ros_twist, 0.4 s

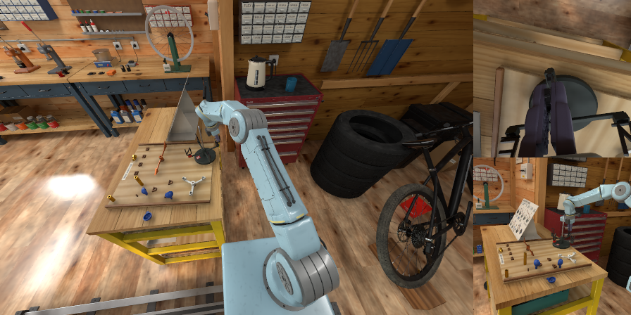R 705 205 119, 9 -19 -98, -92 -39 -1, 4. Base. Camera 19 176 708, 67 -8 -74, -11 -99 0

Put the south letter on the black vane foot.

twist: {linear: {x: 0.003, y: 0.005, z: -0.002}, angular: {x: 0.00, y: 0.00, z: 0.00}}
gripper: {position: 0.000}
cmd_vel: {linear: {x: 0.000, y: 0.000}, angular: {z: 0.000}}
